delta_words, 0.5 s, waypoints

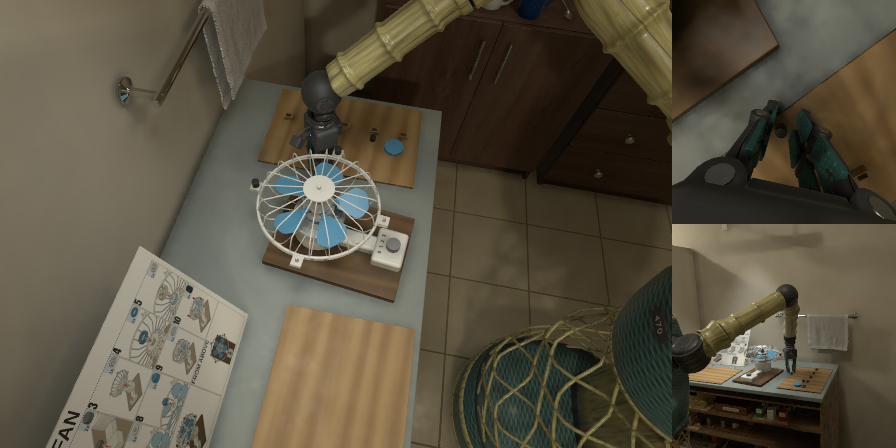R -4 900 708, 0 100 0, -42 0 91, 26. Base. Camera 939, 3 86 50, 100 -4 0

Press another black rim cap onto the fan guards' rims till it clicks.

R down 6 tipaway 0 close 26 B500500500
